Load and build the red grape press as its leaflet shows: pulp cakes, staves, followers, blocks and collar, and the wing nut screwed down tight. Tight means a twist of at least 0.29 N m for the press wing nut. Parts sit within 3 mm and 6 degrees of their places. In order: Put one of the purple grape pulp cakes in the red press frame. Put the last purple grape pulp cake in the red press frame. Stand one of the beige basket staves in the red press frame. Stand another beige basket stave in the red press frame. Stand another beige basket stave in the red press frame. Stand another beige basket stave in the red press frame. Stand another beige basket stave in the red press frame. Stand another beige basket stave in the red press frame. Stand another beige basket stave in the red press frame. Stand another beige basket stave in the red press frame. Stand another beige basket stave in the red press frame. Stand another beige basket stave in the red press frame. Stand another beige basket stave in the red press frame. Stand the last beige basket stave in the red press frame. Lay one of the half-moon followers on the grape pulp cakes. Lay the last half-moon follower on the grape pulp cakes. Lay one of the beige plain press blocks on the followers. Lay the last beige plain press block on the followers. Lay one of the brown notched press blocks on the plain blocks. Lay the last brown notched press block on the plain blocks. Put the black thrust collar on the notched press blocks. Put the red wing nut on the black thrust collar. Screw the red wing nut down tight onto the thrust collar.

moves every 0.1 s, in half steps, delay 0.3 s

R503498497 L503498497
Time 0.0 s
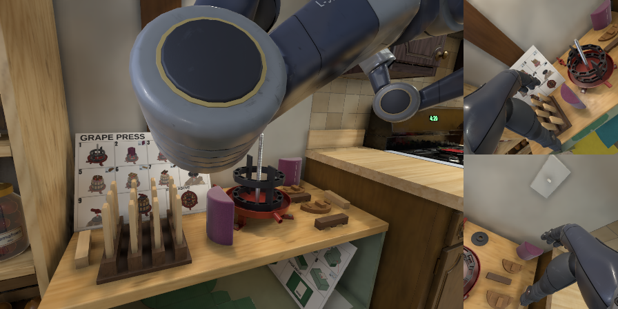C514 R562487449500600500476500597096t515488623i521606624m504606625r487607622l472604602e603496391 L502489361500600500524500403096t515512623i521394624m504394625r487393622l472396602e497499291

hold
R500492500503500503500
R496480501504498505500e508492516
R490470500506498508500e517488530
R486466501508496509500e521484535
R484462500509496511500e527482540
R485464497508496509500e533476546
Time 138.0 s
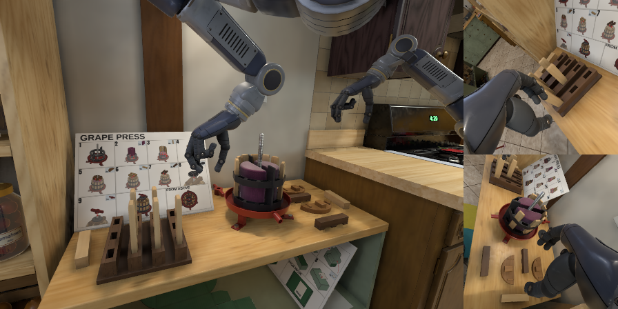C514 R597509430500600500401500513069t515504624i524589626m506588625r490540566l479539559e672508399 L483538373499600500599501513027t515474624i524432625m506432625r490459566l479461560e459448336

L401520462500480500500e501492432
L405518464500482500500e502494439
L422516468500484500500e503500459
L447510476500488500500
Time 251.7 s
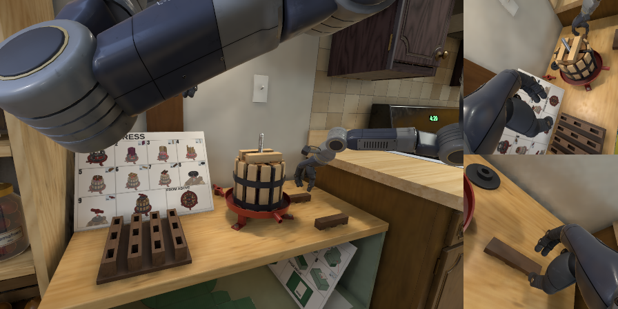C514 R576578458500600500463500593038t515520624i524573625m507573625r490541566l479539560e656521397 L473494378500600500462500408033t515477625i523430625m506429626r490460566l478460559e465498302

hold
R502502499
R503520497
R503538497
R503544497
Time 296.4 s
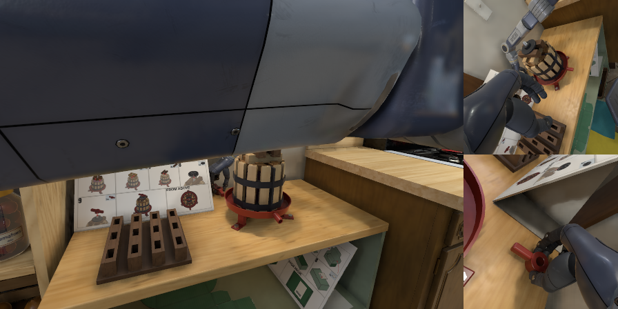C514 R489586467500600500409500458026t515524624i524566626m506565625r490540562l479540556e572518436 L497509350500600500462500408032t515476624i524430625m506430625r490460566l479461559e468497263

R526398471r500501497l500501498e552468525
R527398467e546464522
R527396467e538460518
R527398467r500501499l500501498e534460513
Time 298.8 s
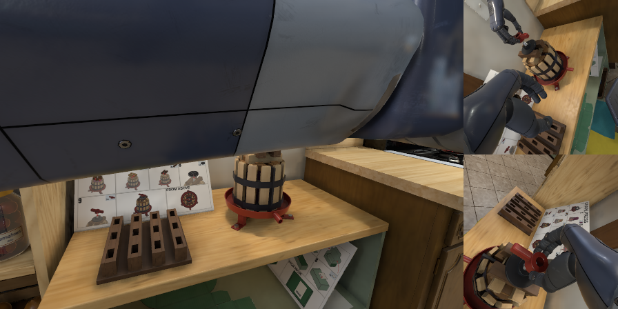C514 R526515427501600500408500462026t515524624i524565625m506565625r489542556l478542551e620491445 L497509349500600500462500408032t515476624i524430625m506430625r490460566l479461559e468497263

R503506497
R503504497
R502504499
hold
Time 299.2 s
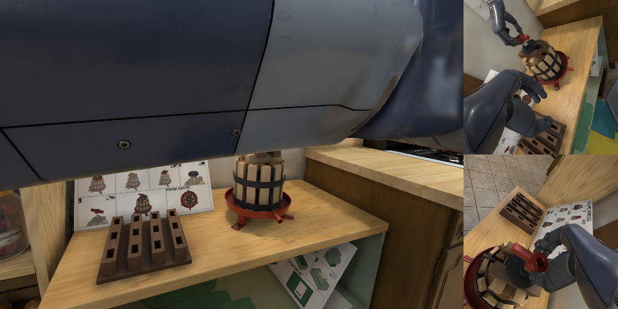C514 R525517427502600498408501462026t515524624i524565625m506565625r489542556l478542551e619492446 L497509350500600500462500408032t515476624i524430625m506430625r490460566l479461559e468497263

R500500497
R500498497500506500500
R502498499502542499500
R502498499502582499500e537444488
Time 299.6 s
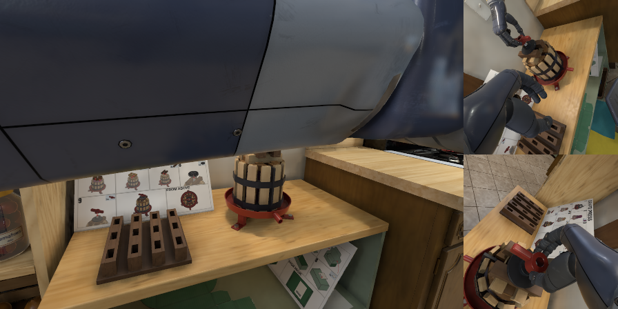C514 R525518427502600498408501462026t514523624i524565625m506565625r489542556l478542551e619493446 L497509350500600500462500408032t515476624i524430625m506430625r490460566l479461559e468497263

R502498499500596500500
R503498497500594500500e501444494
R503500497500594500500e464484509
R502498499500596500500e432498518
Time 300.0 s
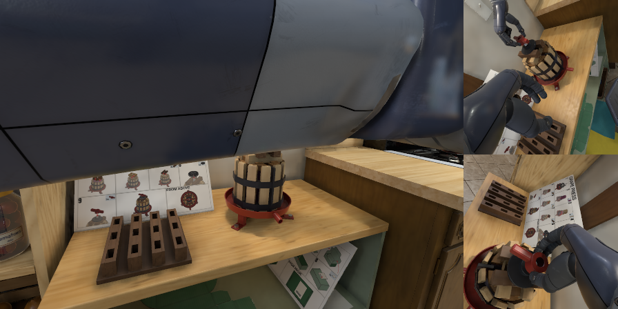C514 R525518427502600498401502510026t513523624i524565625m506565625r489542556l478542551e625483443 L497509349500600500462500408032t515476624i524430625m506430625r490460566l479461559e468497263

R502498499500570500500
R502498499500530500500
hold
hold
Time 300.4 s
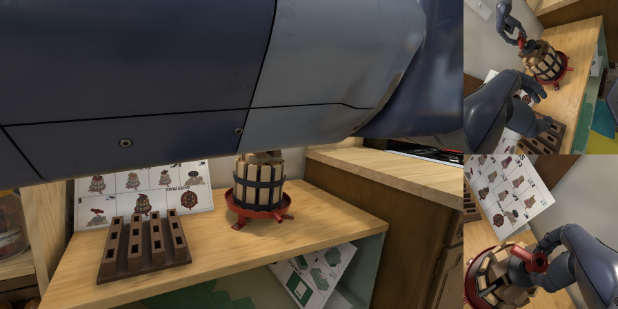C514 R525518427500600497426501567026t513523624i524565625m506565625r489542556l478542551e616480445 L497509350500600500462500408032t515476624i524430625m506430625r490460566l479461559e468497263

hold
Rt505526492m499488496r500501500
Rt503518496i499491498m500492498
Rt501504499i500498499m500498499r500500499
Rt500499500i500501500m500501500r500499500
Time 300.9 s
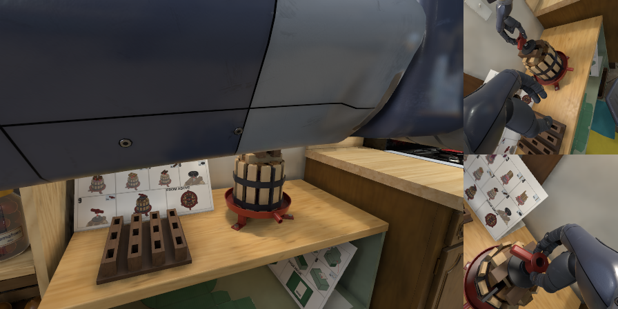C514 R525518427500600497427502569026t513523624i524565625m506565625r490542556l478542551e615480445 L497509349500600500462500408032t515476624i524430625m506430625r490460566l479461559e468497263

Rt499498500i500502500m500502500
Rt500497500i500504500m500504500
Rt500496500i500506500m500507500r500500501l500500501
Rt501494500i499509500m500510500r500499502l501498503
Rt502497500m500507500r500499506l501498505
R502492499t502499500r500499505l500499503e494508502
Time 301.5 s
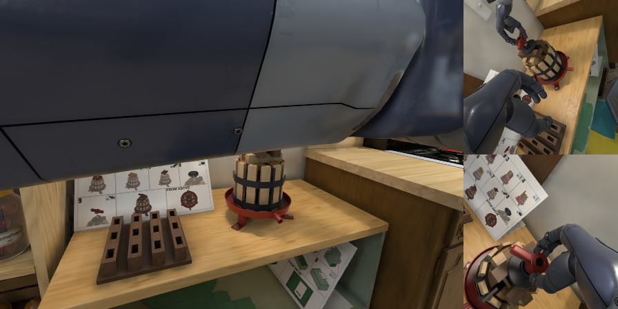C514 R525518427500600497427502569033t513520624i524568625m506568625r490542556l478542551e615479445 L497509349500600500462500408032t515476624i524430625m506430625r490460566l479461559e468497263

R503470497t501501500l500500502e485514504
R502456499500496500500r500500502l500500503e483512504
R501462504500486500500r500500502e500512503
R500476510501474502500r500500502
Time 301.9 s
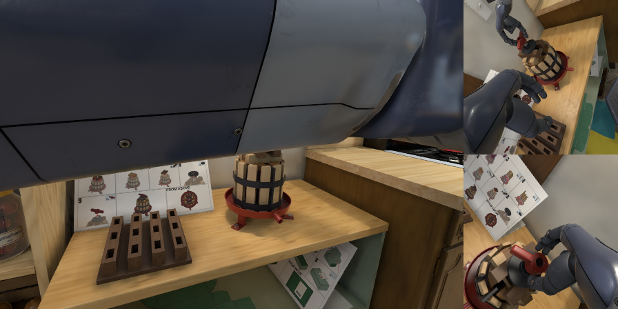C514 R525517427500600497427502569045t514516624i523576625m506576625r490541561l478540555e614481446 L497509349500600500462500408032t515476624i524430625m506430625r490460566l479461559e468497263

R501488514503466500500r500500502l501500502
R503496516502464499500r500500502
R503500516500462500500r500500502
R500500516501462502500l500500501
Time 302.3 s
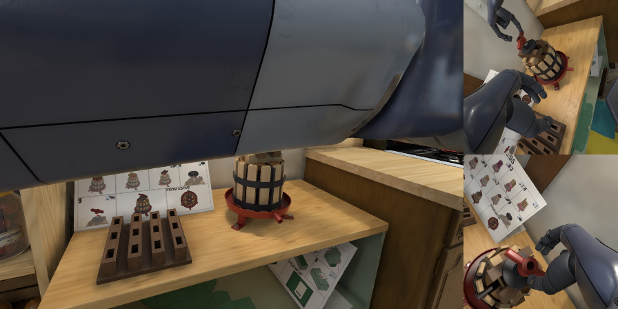C514 R525510429500600498419501558045t515517624i523576625m506576625r490541564l478539558e615485446 L497509349500600500462500408032t515476624i524430625m506430625r490460566l479461559e468497263

R500498516501462502500
R501498514501462502500e504526499
R501500514501462502500e502520499
R503498516501462502500
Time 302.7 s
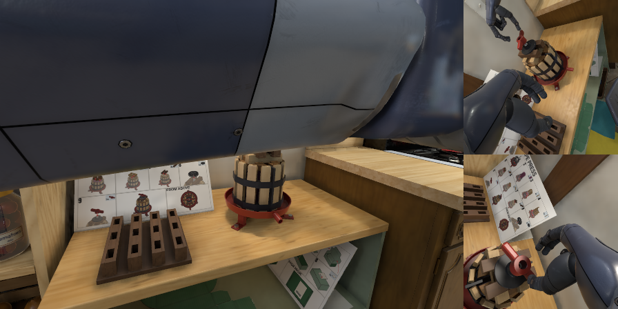C514 R525510432500600499406501533045t515517624i523576625m506576625r490540566l479539559e618492446 L497509349500600500462500408032t515476624i524430625m506430625r490460566l479461559e468497263

R503498516501464502500
R500500513501466502500
R500498510503472500500
R502498506502482499500
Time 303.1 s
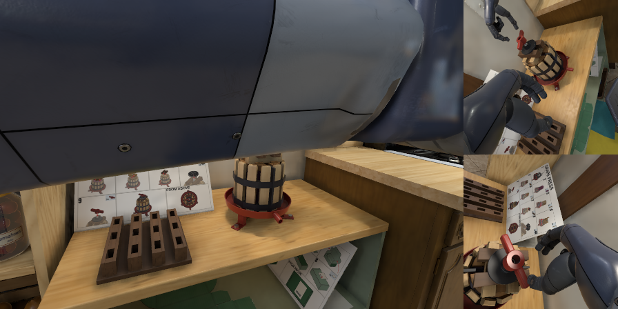C514 R525509436500600499400500505045t515517624i523576625m506576625r490541566l478539560e618497446 L497509349500600500462500408032t515476624i524430625m506430625r490460566l479461559e468497263

R501498502500492500500
hold
hold
hold
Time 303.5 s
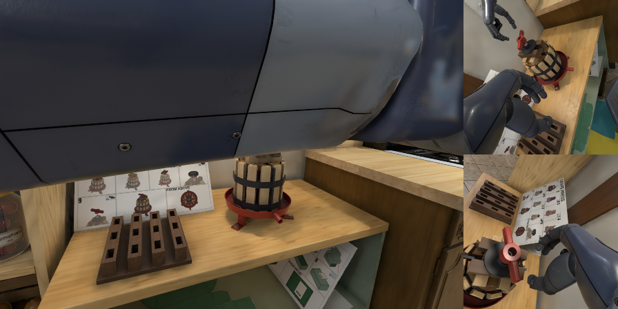C514 R525509438500600500401500487045t515517624i523576625m506576625r490541566l478539560e616499446 L497509349500600500462500408032t515476624i524430625m506430625r490460566l479461559e468497263

Rt509504501i501506500m500502500
Rt535521496i502525497m500515503r500498509l501499503
Rt551543482i503548488m500539501r498512539l499502522
Rt545561465i502556476m499560489r493558553l491529543
Rt513566455i501542475m498554480r493601524l482571531
